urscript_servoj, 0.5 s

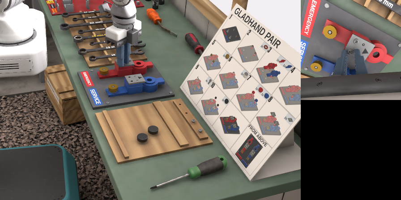R joints 35 20 125 0 34 14, 399 -240 67, 1 0 -100, 77 64 0, 14. Torso joints 500. Base. Camera 193 -1447 775, 20 80 -57, 98 -20 5
servoj([0.6190, 0.3486, 2.1868, 0.0052, 0.6013, 0.2478])
rq_move(223)
set_torso([0.500])
set_base([0.000, 0.000, 0.0000])

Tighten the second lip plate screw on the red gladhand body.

servoj([0.6186, 0.3476, 2.1861, 0.0034, 0.6022, 0.3462])
rq_move(255)
